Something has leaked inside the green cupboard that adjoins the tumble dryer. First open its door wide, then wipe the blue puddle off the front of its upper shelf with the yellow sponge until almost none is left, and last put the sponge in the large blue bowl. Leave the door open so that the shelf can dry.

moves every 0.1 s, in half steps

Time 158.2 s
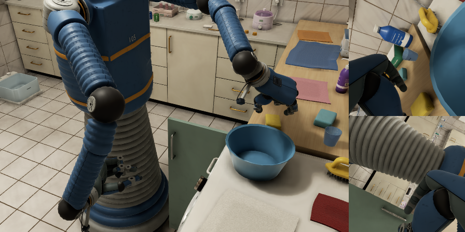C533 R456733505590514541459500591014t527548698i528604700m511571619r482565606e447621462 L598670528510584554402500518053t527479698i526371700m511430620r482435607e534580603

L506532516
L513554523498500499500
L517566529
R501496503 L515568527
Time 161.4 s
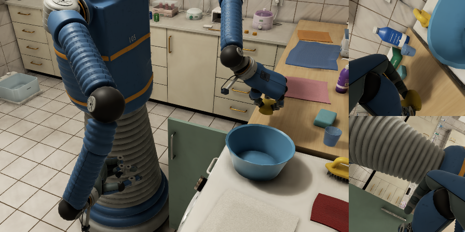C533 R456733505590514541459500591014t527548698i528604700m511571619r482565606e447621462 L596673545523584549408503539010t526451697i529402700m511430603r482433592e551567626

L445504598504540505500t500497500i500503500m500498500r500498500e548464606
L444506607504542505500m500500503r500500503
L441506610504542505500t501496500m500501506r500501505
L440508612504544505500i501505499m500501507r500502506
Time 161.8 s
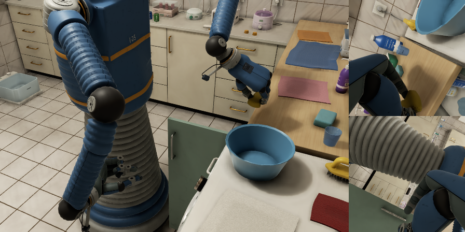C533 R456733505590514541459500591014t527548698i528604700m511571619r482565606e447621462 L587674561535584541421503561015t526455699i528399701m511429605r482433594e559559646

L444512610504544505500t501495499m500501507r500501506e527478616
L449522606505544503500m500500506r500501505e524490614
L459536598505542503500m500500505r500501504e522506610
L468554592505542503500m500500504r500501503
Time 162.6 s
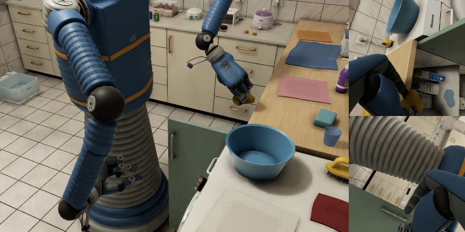C533 R456733505590514541459500591014t527548698i528604700m511571619r482565606e447621462 L577691590551584520462501593016t526456699i528398701m511430616r482435603e566562683

L515618556501538503500e507578578
L519616550499540502500m500500501r500500501e503572573
L522606539499542502500e499568565
L525590527499544502500e496558558
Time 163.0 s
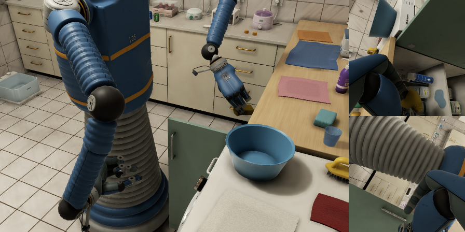C533 R456733505590514541459500591014t527548698i528604700m511571619r482565606e447621462 L581710597554584508484500599016t526456699i528398701m511430617r482435605e567574696

L526572515499542502500e496546548
L527556507499540502500e496540538
L523542501499534502500e498534528
L520530502500526500500m500500501e496530524
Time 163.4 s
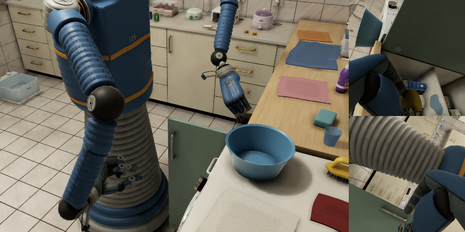C533 R456733505590514541459500591014t527548698i528604700m511571619r482565606e447622462 L585721597554584496508500600016t526456699i528398701m511430618r482435605e566580703

L512516501500516500500e498520513
Le499512504
hold
hold
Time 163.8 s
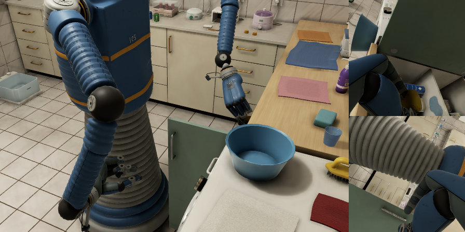C533 R456733505590514541459500591014t527548698i528604700m511571619r482565606e447622462 L587724597554584492515499599016t526456699i528398701m511430618r482435605e566583705

hold
hold
hold
L501498503
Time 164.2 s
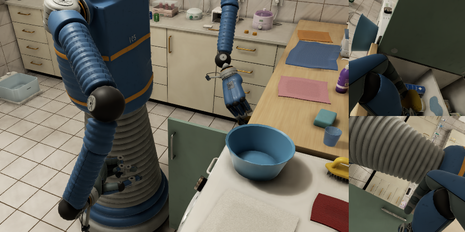C533 R456733505590514541459500591014t527548698i528604700m511571619r482565606e447622462 L587724597554584492515500599016t526456699i528398701m511430618r482435605e566583705

L502498504
hold
hold
hold
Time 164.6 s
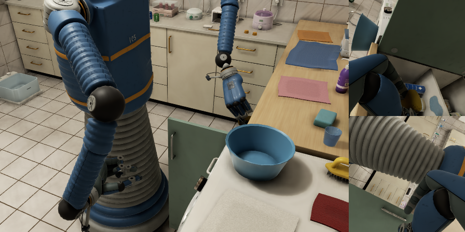C533 R456733505590514541459500591014t527548698i528604700m511571619r482565606e447622462 L587724597554584492515500599016t526456699i528398701m511430618r482435605e566583705

R498500503 L501500503
R498510503e501516503 L501510503e501516496
R499526502e501532503 L499526502e501534496
R501544503e499550502 L498546503e501552496
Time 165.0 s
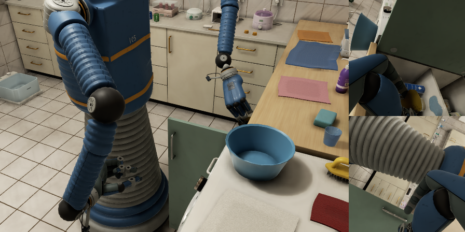C533 R456735505590514541459500591014t527548698i528604700m511571619r482565606e447624462 L587726597554584492515499599016t526456699i528398701m511430618r482435605e566585705

R501558503e498562503 L498560503e501564496
R499560502e498564503 L501560503e501566496
R499554502e499560502 L499554502e501562496
R499548502e502554501 L499548502e501556496
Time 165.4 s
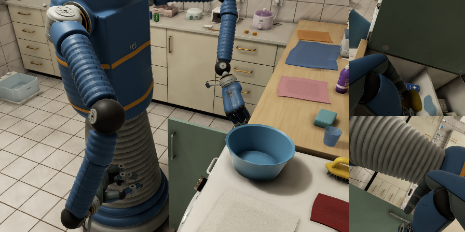C533 R456746505590514541459499591014t527548698i528604700m511571619r482565606e446634462 L587736597554584492515499599016t526456699i528398701m511430618r482435605e566595705

R499540502e504544498 L498540503e501548498
R499524502e506532499 L501524503e501532498
Re506514499 Le499516497
hold
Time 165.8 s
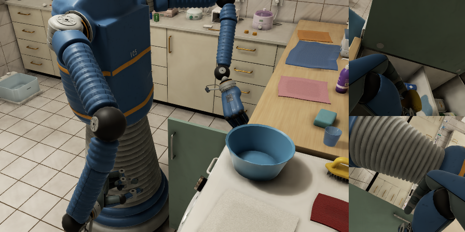C533 R456751505590514541459500591014t527548698i528604700m511571619r482565606e447640462 L587742597554584492515500599016t526456699i528398701m511430618r482435605e566601706

hold
hold
hold
hold
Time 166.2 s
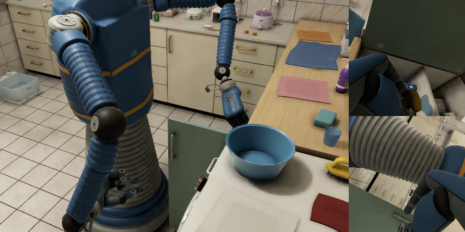C533 R456751505590514541459500591014t527548698i528604700m511571619r482565606e447640462 L587742597554584492515500599016t526456699i528398701m511430618r482435605e566601705

L507516486
L519534469
L531556451
L540568438498498499500
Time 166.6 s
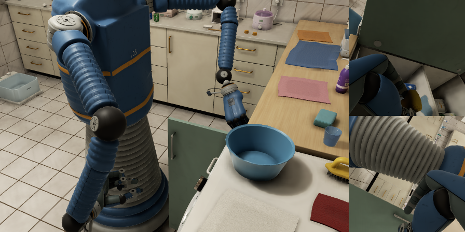C533 R456751505590514541459500591014t527548698i528604700m511571619r482565606e447640462 L590747593553584493515499599016t526456699i528398701m511430618r482435605e567605700

L543576430
L544578426
L545580424
L545580424496498499500
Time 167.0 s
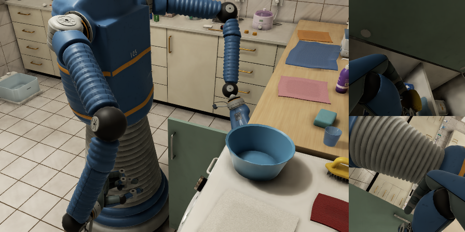C533 R456751505590514541459500591014t527548698i528604700m511571619r482565606e447639462 L598761580553584493514499599016t526456699i528398701m511430618r482435605e567617685

L546580422
L547580425e467614431
L545582427e459620433
L543584435e448628438
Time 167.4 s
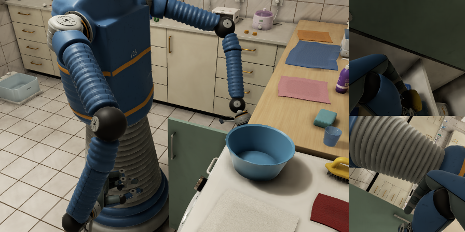C533 R456751505590514541459500591014t527548698i528604700m511571619r482565606e447639462 L606776567553585493513499599016t526456699i528398701m511430618r482435605e562633672

L536582452e442630453
L528576470e438624470
L518558488e447604485
L510540500e458580498
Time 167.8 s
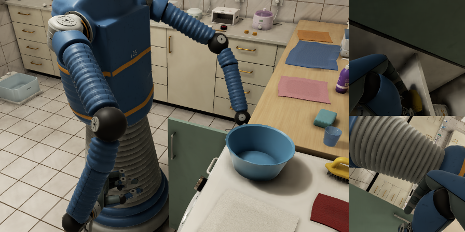C533 R456751505590514541459500591014t527548698i528604700m511571619r482565606e447639462 L612789560552585493513499599016t526456699i528398701m511430618r482435605e554651664

L506518509496498495500e474550506
L505508518e484532513
L508506527499496497500e490524518
L513506538500496500500e494518523
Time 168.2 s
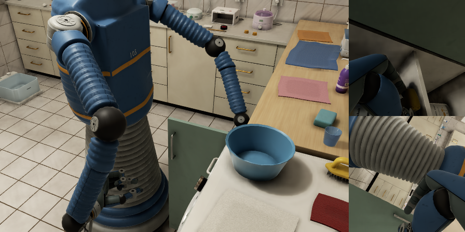C533 R456751505590514541459500591014t527548698i528604700m511571619r482565606e447639462 L613791561554584492512501599017t525456699i528397701m511430618r482435605e552655667

L514506546
L513502548500496500500
L508482535
L506462519503494499500
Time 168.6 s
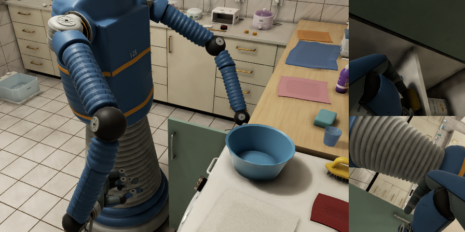C533 R456751505590514541459500591014t527548698i528604700m511571619r482565606e447639462 L615791567554584493510502599017t525456699i528396702m511430619r482435605e553655673

L508460498502490501500
L515472489502482501500
L517490485502478501500
L517496482503476499500
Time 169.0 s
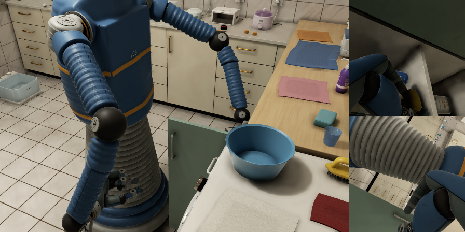C533 R456751505590514541459500591014t527548698i528604700m511571619r482565606e447640462 L617786566554584498502502600017t525456699i528397701m511430618r482435605e556647668

L513510487503482499500
L507524493
L501530498501496498500
L499524502
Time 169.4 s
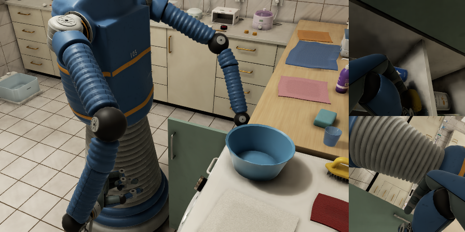C533 R456751505590514541459500591014t527548698i528604700m511571619r482565606e447639462 L619790565554584503494500600017t525456699i528397701m511430618r482435605e554649660

L496514502
hold
hold
hold
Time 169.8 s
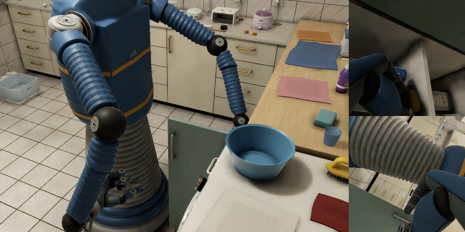C533 R456751505590514541459500591014t527548698i528604700m511571619r482565606e447639462 L619791564555584503493501600017t525457699i528398701m511430618r482435605e553650660

hold
hold
L498504511
L498502518
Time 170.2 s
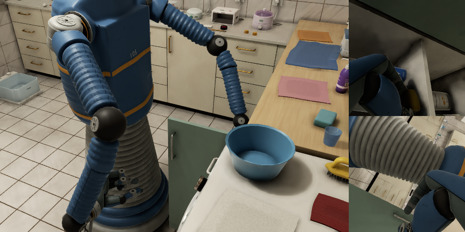C533 R456751505590514541459500591014t527548698i528604700m511571619r482565606e447639462 L619791564555584503493501600017t525457699i528398701m511430618r482435605e553651660

L500500529502498501500
L500500539502496501500
L501500544e502506528
L503498546500496500500e502504528
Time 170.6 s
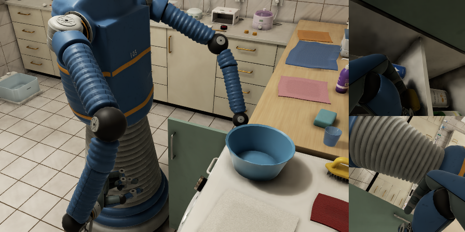C533 R456751505590514541459500591014t527548698i528604700m511571619r482565606e447639462 L619791569555584504492501600017t525456699i528397701m511430618r482435605e555649664

L502478536e511484522
L497458525500498500500e520462516
L486458534e523458526
L474476545502498501500e516472533
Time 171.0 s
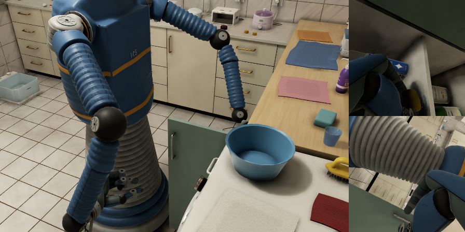C533 R456751505590514541459500591014t527548698i528604700m511571619r482565606e447640462 L619786574555583504491502600017t525456699i528397701m511430618r482435605e558644670

L474508545
L484528527
L494534513
L496526502
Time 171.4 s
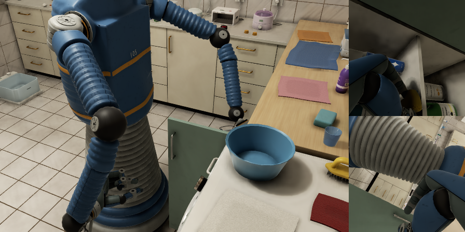C533 R456751505590514541459500591014t527548698i528604700m511571619r482565606e447640462 L616790580554584505490501600017t525457699i528397701m511430618r482435605e558646674

L496512495
L493506485
L489502473499502502500
L487500462499504502500
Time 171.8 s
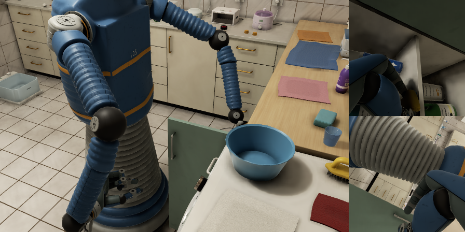C533 R456751505590514541459500591014t527548698i528604700m511571619r482565606e447639462 L616791577555584505490501599017t525457699i528399701m511430618r482435605e557648671

L482500456
L481500453500504500500
L481500453500504500500e486516457
L481498453500506500500
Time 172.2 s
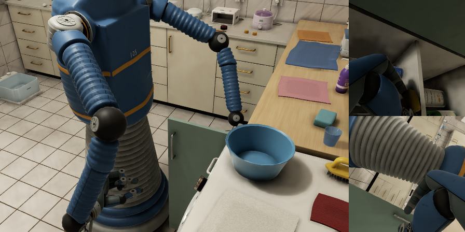C533 R456751505590514541459500591014t527548698i528604700m511571619r482565606e447639462 L613791570555584504492501600017t525457699i528399701m511430618r482435605e556648665

L482486470
L481468489
L477440509
L473420525500504500500
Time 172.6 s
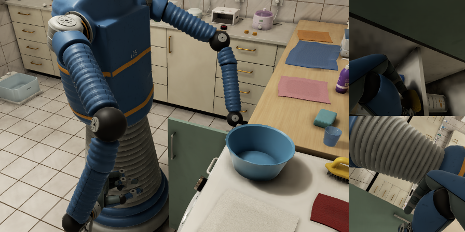C533 R456751505590514541459500591014t527548698i528604700m511571619r482565606e447639462 L610787566555584503494501600017t525457699i528399701m511430618r482435605e557644664

L466406539501506503500e540414552
L461400553502510501500
L458398561501510503500
L457398563502512501500
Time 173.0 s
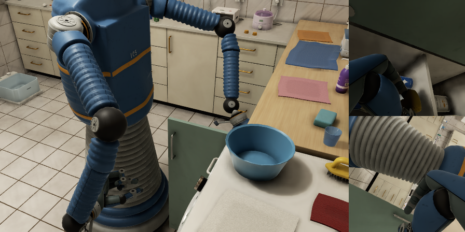C533 R456751505590514541459500591014t527548698i528604700m511571619r482565606e447640462 L604771573555583499499501600017t525457699i528399701m511430618r482435605e564629676

L459398564502512501500
L457400563503512502500e515404566
L457398563503512502500
L457398563502510504500
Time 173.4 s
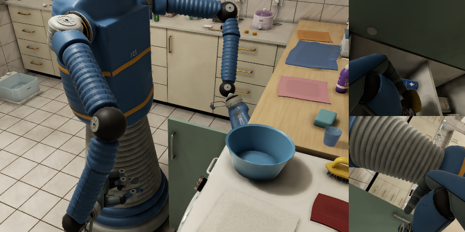C533 R456751505590514541459500591014t527548698i528604700m511571619r482565606e447640462 L597754583555583495506502600017t525457699i528399701m511430618r482435605e567613690

L458400561503510502500
L459402559503510502500e494412561
L463410554503510502500e491422559
L467424548503508502500e490430546
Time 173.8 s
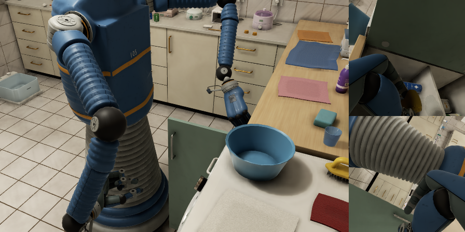C533 R456751505590514541459500591014t527548698i528604700m511571619r482565606e447640462 L590737593555583492513501599017t525457699i528399701m511430618r482435605e566599703

L477448533502506501500e493450524
hold
hold
hold
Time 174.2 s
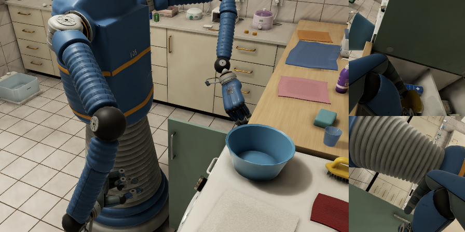C533 R456751505590514541459500591014t527548698i528604700m511571619r482565606e447640462 L587731596554584491515501599017t525457699i528399701m511430618r482435605e565593708

hold
hold
hold
hold
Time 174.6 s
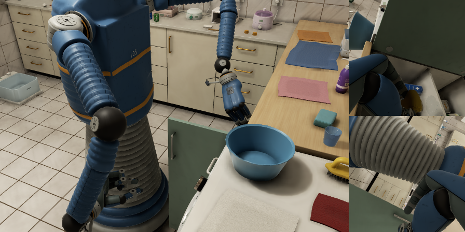C533 R456751505590514541459500591014t527548698i528604700m511571619r482565606e447640462 L587731596554584491515501599017t525457699i528399701m511430618r482435605e565592707

L498496503
hold
hold
L509518497500496500500
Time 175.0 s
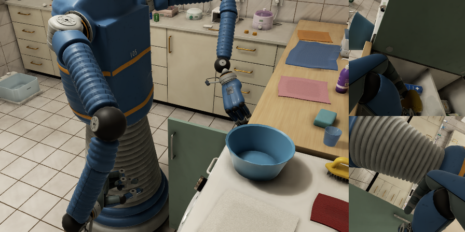C533 R456751505590514541459500591014t527548698i528604700m511571619r482565606e447640462 L587731597554584491515501599017t525457699i528399701m511430618r482435605e565592707

L523542491500492500500
L537570484500488500500
L547586481500484500500e508586452
L552596480500482500500e505598450
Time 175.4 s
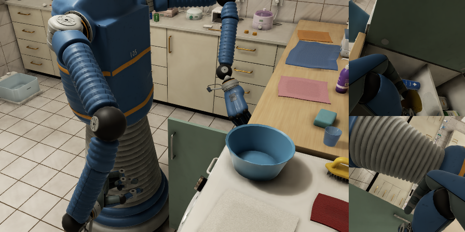C533 R456751505590514541459500591014t527548698i528604700m511571619r482565606e447639462 L592741594554584495509500600017t525457699i528399701m511430618r482435605e567600701

L554600479498482499500e502600448
L555602477497482498500e497602444
L555604477497482498500e492604441
L555604477497480498500e486606442
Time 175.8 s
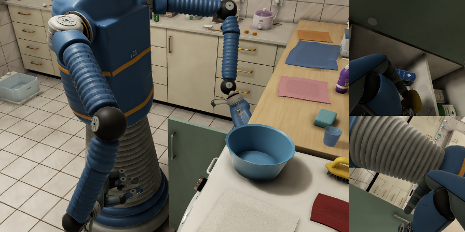C533 R456751505590514541459500591014t527548698i528604700m511571619r482565606e447639462 L602759591554584502498499600017t525457699i528399701m511430618r482435605e567615691

L556604478498480499500e480610440
L554604479498482499500e475610437
L551602479497484498500e469608440
L541594482497490498500e465604449
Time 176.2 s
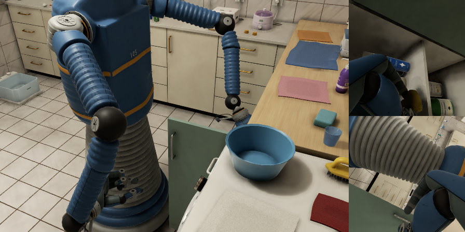C533 R456751505590514541459500591014t527548698i528604700m511571619r482565606e447639462 L611778587553585508487499599017t525457699i528399701m511430618r482435605e564632680

L531584487e463598462
L519560494498498496500
L509538497
L506518492
